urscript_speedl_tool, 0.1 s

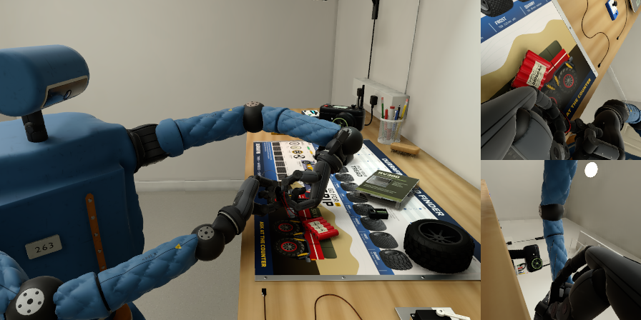R 79 371 697, 89 26 38, -5 -76 65, 11, tips 15 28 123, 25 65 125, 6 45 63, -14 42 57. L 84 367 687, -99 12 -10, -15 -83 53, 0, tips 18 -39 107, 24 -49 108, 6 -45 64, -13 -42 57. Camera 1333, -1 37 93, 100 3 0

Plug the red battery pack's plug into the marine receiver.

speedl(in_tool([0.000, 0.000, 0.000, 0.00, 0.00, 0.00]), a=5) # right
rq_move(255) # right
set_thumb([0.000, 0.000, 0.000]) # right
set_index([0.000, 0.000, 0.000]) # right
set_middle([0.000, 0.000, 0.000]) # right
set_ring([0.000, 0.000, 0.000]) # right
speedl(in_tool([0.000, 0.000, 0.000, 0.00, 0.00, 0.00]), a=5) # left
rq_move(255) # left
set_thumb([0.000, 0.000, 0.000]) # left
set_index([0.000, 0.000, 0.000]) # left
set_middle([0.000, 0.000, 0.000]) # left
set_ring([0.000, 0.000, 0.000]) # left
